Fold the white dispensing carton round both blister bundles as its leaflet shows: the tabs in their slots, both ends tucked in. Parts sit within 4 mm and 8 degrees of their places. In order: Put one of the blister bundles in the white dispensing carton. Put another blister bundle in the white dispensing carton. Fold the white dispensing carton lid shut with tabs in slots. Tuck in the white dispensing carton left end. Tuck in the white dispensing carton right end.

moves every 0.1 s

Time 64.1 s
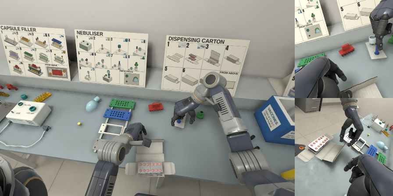C549 R544645332506598483401504491048t515504624i515590625m506543574r490540566l478539560e580616276 L500653319540591508499509400013t514473625i515434626m506456574r490460566l479461560e460627214

R499500497
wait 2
R500499499
hold
L499502499
L499509499
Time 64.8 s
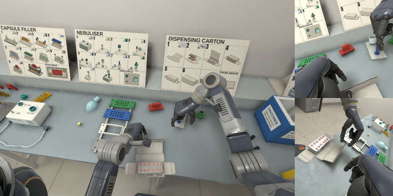C549 R544645332506598483401504491048t515504624i515590625m506543574r490540566l478539560e580616275 L500653319540591508499509400013t514473625i515434626m506456574r490460566l479461560e460627214

L498514499
L498514500
L498511500
L498507500
L499504500
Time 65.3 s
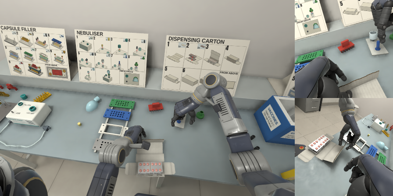C549 R544645332506598483401504491048t515504624i515590625m506543574r490540566l478539560e580616275 L499660319541591508499509400013t514473625i515434626m506456574r490460566l479461560e460626213

L499502499499500500500
hold
hold
Lt501493500i501506500
hold
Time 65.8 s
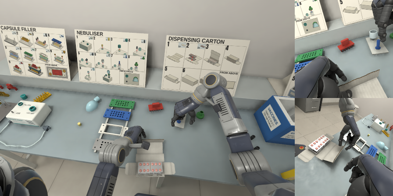C549 R544645332506598483401505491048t515504624i515590625m506543574r490540566l478539560e580616275 L499660319541591507499508400009t515470625i516437626m506456574r490460566l479461560e460626214

Li501507500
Lt500494500i500507500
Lt500494500i500506500
Lt500494500i501507500
Lt500494499i501506499
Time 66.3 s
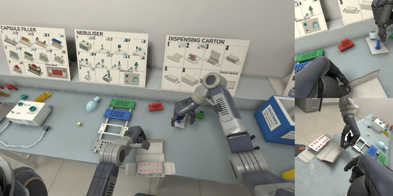C549 R544645332506598483401504491048t515504624i515590625m506543574r490540566l478539560e580616275 L499660319541591507499508400000t515461625i516446626m506456574r490460566l479461560e460626214

Lt500495498i501506498r500500499
Lt500491497i501509497m500500498r500500498l500499498
Lt501487495i502513495m500500497r500500497l501500497
L500500500r500500497
L502500500m500500497r500500497l501499497
L504499501m500500497r500500497l501500497
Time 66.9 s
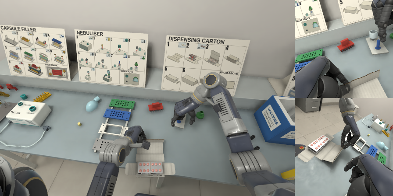C549 R544645332506598483401504491048t515504624i515590625m506543574r490540566l478539560e580616275 L499660319541591507499508400000t515459624i516447626m506456572r490460563l479461557e460627214

L506499503501501500500m500500497r500500497
L509500504500502500500m500500497r500500497l500500498
L511500505500503500500
L513499506500503500500m500500497r500499497l500500498
L514499506500503500500
